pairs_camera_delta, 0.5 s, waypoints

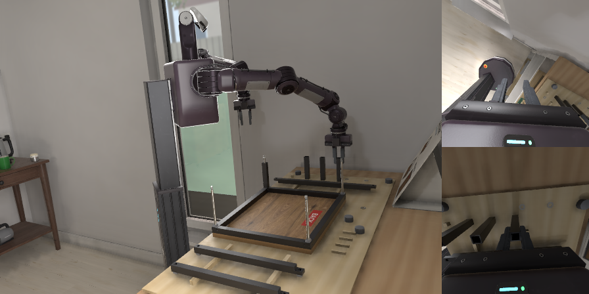R 533 63 1680, 9 97 20, 85 3 -52, 20. L 134 -129 1968, 10 97 20, 99 -7 -14, 34. Base. Camera 564, -9 -97 -21

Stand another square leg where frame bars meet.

R: position x=-8 y=-40 z=-21 rotation rx=+0.0 ry=+0.0 rz=-0.1 grip=-19 | L: position x=+0 y=+0 z=+0 | base forward=+0 left=+0 turn_left=+0.0
